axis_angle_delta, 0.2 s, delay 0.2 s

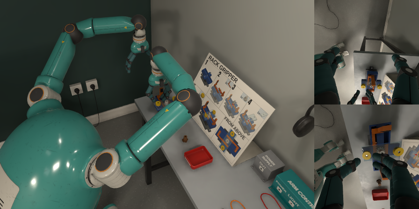R 521 -14 113, -1 1 -100, 91 -41 -1, 27, tips 0 -23 145, 12 22 146, -12 22 146. L 599 196 152, 0 0 -100, 95 -32 0, 123, tips 0 71 146, 12 -70 146, -12 -70 146. Base. Camera -137 -699 946, 51 53 -68, 72 -69 0

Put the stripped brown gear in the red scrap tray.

right position: -0.8 -7.2 3.5; rotation: 0.09 -0.72 0.69 0.1; gripper: 2.7; thumb: 0.0 0.0 0.0; index: 0.0 -0.1 0.0; middle: 0.0 0.0 0.0
left position: 0.0 0.0 0.0; gripper: 12.3; thumb: 0.0 0.0 0.0; index: 0.0 0.0 0.0; middle: 0.0 0.0 0.0
base: 0.0 0.0 0.0
